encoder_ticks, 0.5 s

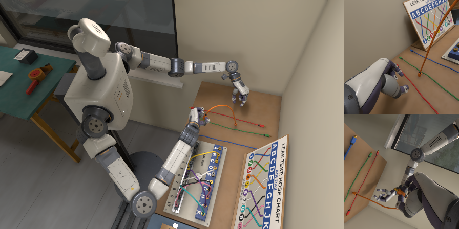R joints 51 41 -65 114 85 -30 -100, 513 32 259, 74 55 -39, -61 79 -3, 2, tips 19 34 106, 19 57 107, 6 46 62, -10 44 56, -23 42 51. L joints 49 22 -18 45 69 -70 -39, 698 243 108, -12 -33 -94, -83 56 -9, 17, tips 15 -25 124, 15 -69 125, 7 -44 74, -10 -40 66, -21 -39 60. Torso joints 848. Base. Camera 496 -639 1203, -14 57 -81, 99 12 -8
2631,2513,1303,3344,3014,1707,906,2,19,34,106,19,57,107,6,46,62,-10,44,56,-23,42,51,2610,2299,1843,2561,2835,1252,1608,17,15,-25,124,15,-69,125,7,-44,74,-10,-40,66,-21,-39,60,848,0,0,2048

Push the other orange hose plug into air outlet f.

2631,2512,1303,3343,3013,1707,905,0,20,46,100,20,46,101,7,45,62,-11,44,56,-22,42,51,2507,2268,1763,2699,2696,1440,1718,17,15,-25,124,15,-69,125,6,-44,74,-10,-40,66,-21,-39,59,849,0,0,2048
